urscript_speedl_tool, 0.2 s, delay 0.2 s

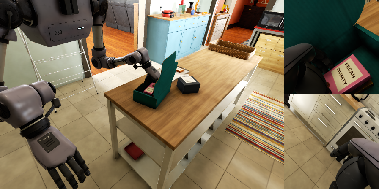R -191 435 238, 0 100 0, 85 0 -52, 96, tips 15 -12 123, 26 105 124, 5 106 125, -16 106 122, -40 102 103. L 92 530 820, 0 100 0, -87 -1 49, 51, tips 15 -13 124, 23 -79 125, 5 -80 125, -14 -80 122, -34 -74 109. Base. Camera 592, 3 58 81, 100 -5 0

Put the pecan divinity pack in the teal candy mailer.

speedl(in_tool([0.000, 0.000, 0.000, 0.00, 0.00, 0.00]), a=5) # right
rq_move(0) # right
set_thumb([0.000, 0.000, 0.000]) # right
set_index([0.000, 0.000, 0.000]) # right
set_middle([0.000, 0.000, 0.000]) # right
set_ring([0.000, 0.000, 0.000]) # right
set_little([0.000, 0.000, 0.000]) # right
speedl(in_tool([0.000, 0.001, 0.020, 0.00, 0.00, 0.00]), a=5) # left
rq_move(125) # left
set_thumb([-0.008, 0.088, 0.012]) # left
set_index([0.002, -0.048, 0.005]) # left
set_middle([0.000, -0.037, 0.006]) # left
set_ring([0.000, -0.019, 0.000]) # left
set_little([0.000, 0.000, 0.000]) # left
set_base([0.000, 0.000, 0.00])
